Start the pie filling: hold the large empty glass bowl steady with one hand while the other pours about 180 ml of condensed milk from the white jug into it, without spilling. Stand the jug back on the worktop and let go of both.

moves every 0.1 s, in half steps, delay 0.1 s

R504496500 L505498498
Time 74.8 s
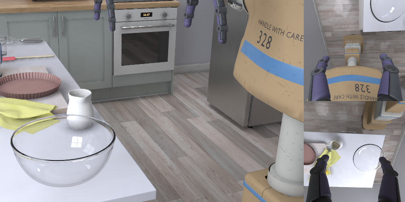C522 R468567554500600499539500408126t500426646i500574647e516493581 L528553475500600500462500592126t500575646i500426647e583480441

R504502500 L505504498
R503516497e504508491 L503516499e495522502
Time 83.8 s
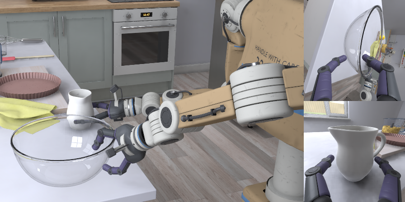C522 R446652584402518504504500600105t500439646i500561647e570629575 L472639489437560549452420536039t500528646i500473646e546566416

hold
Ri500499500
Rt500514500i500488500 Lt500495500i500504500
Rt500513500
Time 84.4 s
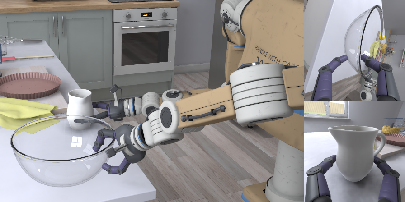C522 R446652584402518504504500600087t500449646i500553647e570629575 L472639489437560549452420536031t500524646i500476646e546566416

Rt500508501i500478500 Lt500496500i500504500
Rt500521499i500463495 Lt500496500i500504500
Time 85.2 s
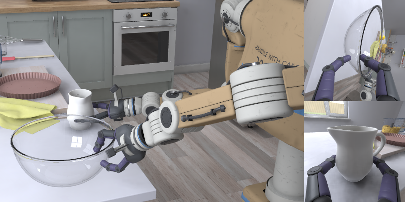C522 R446652585402518504504500600084t500450646i500550647e570629575 L472639489437560549452420536020t500522646i500485646e546566416

Li500504500
Li500505500
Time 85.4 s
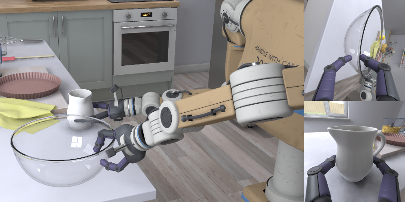C522 R446652585402518504504500600084t500450646i500550647e570629575 L472639489437560549452420536017t500522646i500488646e546566416

Li500505500
Li500505500
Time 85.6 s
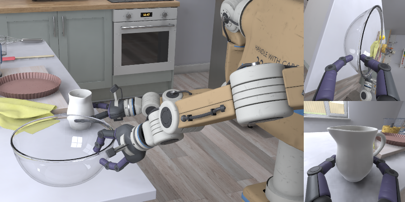C522 R446652585402518504504500600084t500450646i500550647e570629575 L472639489437560549452420536015t500522646i500491647e546566416

Li500505500
Lt500497499i500504498
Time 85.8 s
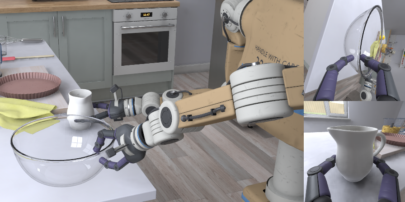C522 R446652585402518504504500600084t500450646i500550647e570629575 L472639489437560549452420536011t500522646i500494647e546566416

Lt500488496i500515492
Lt500479491i500526483
Lt500474488i500532478
hold
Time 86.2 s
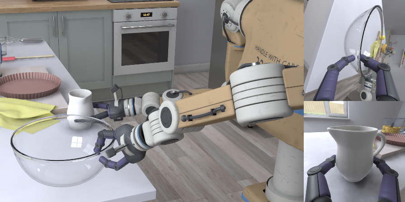C522 R446652585402518504504500600084t500450646i500550647e570629575 L472639489437560549452420537007t500520645i500496645e546566416

Li500531479
hold
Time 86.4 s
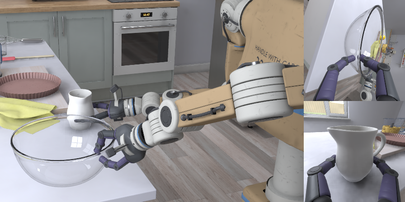C522 R446652585402518504504500600084t500450646i500550647e570629575 L472639489437561548452421537007t500519645i500496645e546566417

hold
R503482497
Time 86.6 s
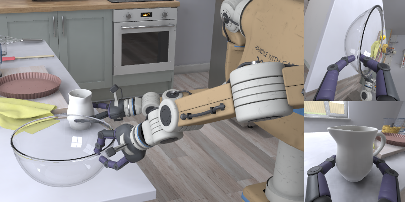C522 R446652585402518504504500600084t500450646i500550647e570629575 L472639489437561548452421537007t500519645i500496645e546566417

R502466496
R500442496
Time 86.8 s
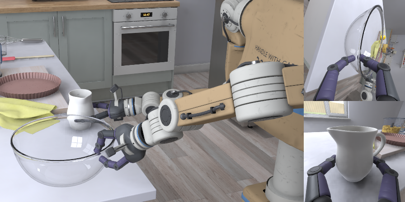C522 R446651584402518504504500600084t500450646i500550647e571629575 L472639489437561548452421537007t500519645i500496645e546566417

R501424492
R501412483503502503500
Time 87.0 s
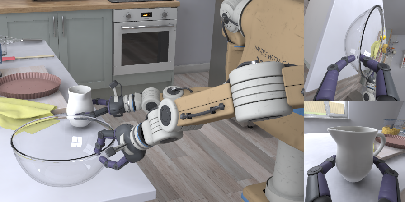C522 R446645584402518504504500600084t500450646i500550647e571629575 L472639489437561548452421537007t500519645i500496645e546566417

R499408473507502503500
R497406462511504505500
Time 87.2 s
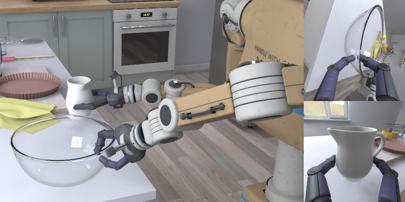C522 R445636582402518505504499600084t500450646i500550647e571629574 L472639489437561548452421537007t500519645i500496645e546566417

R496410455514506508500
R494418445518508508500
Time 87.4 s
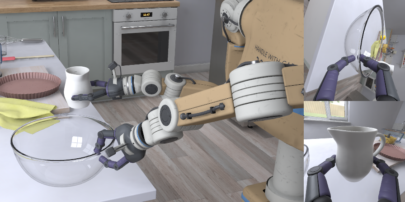C522 R445626577402516507506494600084t500450646i500550647e569630570 L472639489437561548452421537007t500519645i500496645e546566417

R493422438522510510500 Li500530480
R492434429526510510500
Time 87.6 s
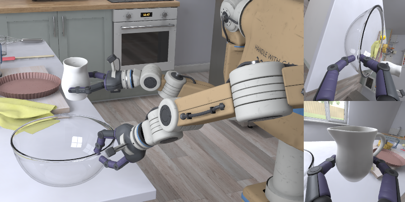C522 R444618571401512511510487599084t500449646i500550647e566631560 L472639489437561548452421537007t500519645i500496645e546566417

R491448426528510510500
R493460427531510509500
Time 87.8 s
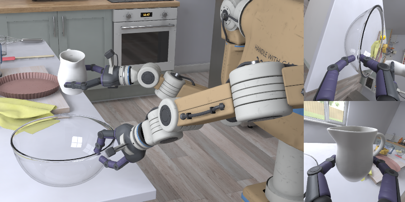C522 R442611564402508516514478596084t500449646i500550647e563631549 L472639489437561548452421537007t500519645i500496645e546566417

R493474431531508509500e482492446
R493484436533506510500e485498480
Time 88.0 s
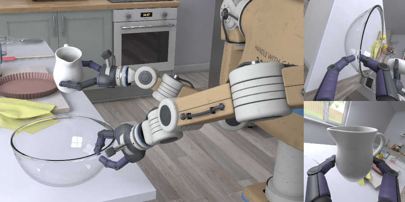C522 R441609558402504520518470594084t500449646i500550647e562631544 L472639489437561548452421537007t500519645i500496645e546566417

R494492445534504508500e487498490
R496496455530500507500
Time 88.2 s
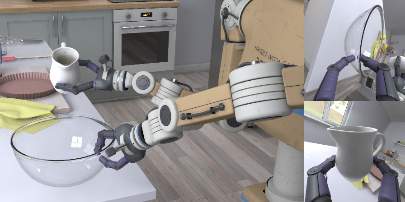C522 R440607550403497523522457587084t500449646i500550647e560630541 L472639489437561548452421537007t500519645i500496645e546566417

R498498464524500506500
R500498476517500505500
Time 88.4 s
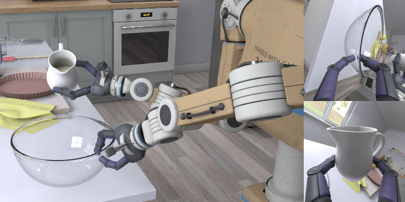C522 R439607545403492522523448582084t500449646i500549647e560630541 L472639489437561548452421537007t500519645i500496645e546566417

R502498486512498503500
R503496493
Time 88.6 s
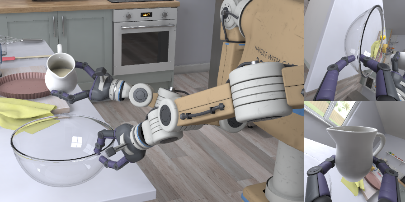C522 R439607543403489522524444579084t500449646i500549647e560630541 L472639489437561548452421537007t500519645i500496645e546566417

R503494497502500501500
R503494499
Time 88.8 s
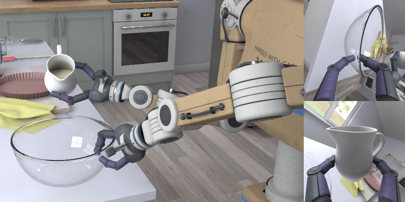C522 R439608543403489521524443578084t500449646i500549647e560630541 L472639489437561548452421537007t500519645i500496645e546566417

hold
R503494499502500501500 Li500529481
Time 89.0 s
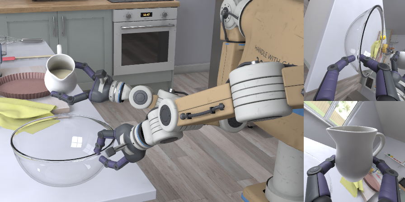C522 R439608543403489522524443578084t500449646i500549647e560630541 L472639489437561548452421537007t500519645i500496645e546566417

R503494499506500501500
R503496499512500503500
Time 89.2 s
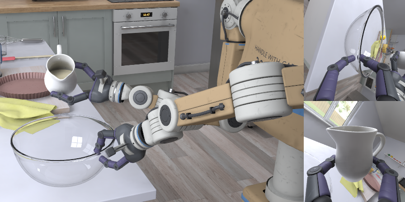C522 R439608543403488522524442578084t500449646i500549647e560630541 L472639489437561548452421537007t500519645i500496645e546566417

R503496499520500504500
R503496499524500506500
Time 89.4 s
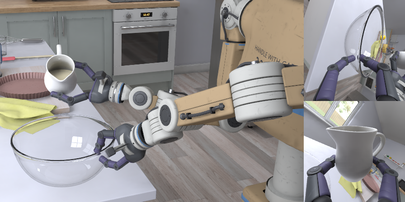C522 R439608543403486521525438574084t500449646i500549647e560630543 L472639489437561548452421537007t500519645i500496645e546566417

R503496499522500505500
R504494500518500504500
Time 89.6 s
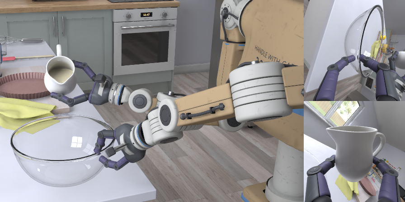C522 R439608543404482519526432568084t500449646i500549647e560631545 L472639489437561548452421537007t500519645i500496645e546566417

R503494499515500505500
R503496499514500504500
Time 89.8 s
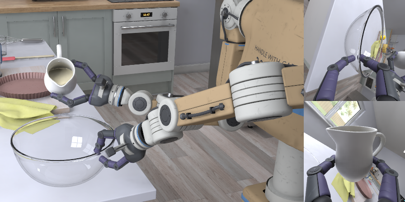C522 R439608543404480518527428564084t500449646i500549647e560631547 L472639489437561548452421537007t500519645i500496645e546566417

R503496499514500504500
R503494499514500504500
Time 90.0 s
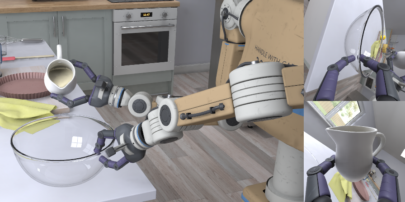C522 R439608543404478517528425560084t500448646i500549647e560631548 L472639489437561548452421537007t500519645i500496645e546566417

R502494501512498503500
R502494501512498503500
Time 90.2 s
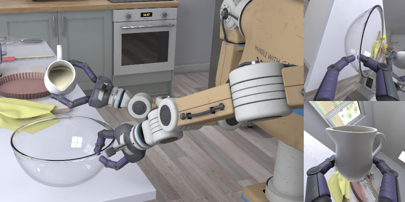C522 R439608543404476516529422556084t500448646i500549647e559631550 L472639489437561548452421537007t500519645i500496645e546566417

R504494500512500503500
R504494500512502503500
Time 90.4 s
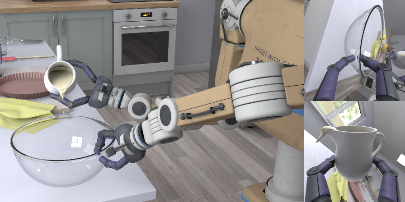C522 R439608543404474514530420552084t500448646i500549647e559631551 L472639489437561548452421537007t500519645i500496645e546566417

R503496499512500503500 Lt500475487i500529482
R503496499514500504500
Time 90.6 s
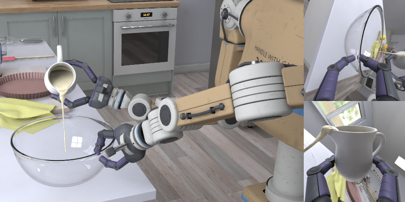C522 R439608543405472513531418549084t500448646i500549647e559631553 L472639489437561548452421537007t500519645i500496645e546566417

R503496499514500504500
R503494499512500503500
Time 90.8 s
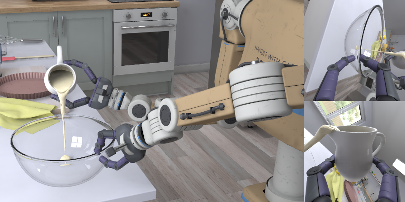C522 R439608543405471512532416544084t500448646i500549647e559631554 L472639489437561548452421537007t500519645i500496645e546566417

R503494499512500503500
R503494499512500503500
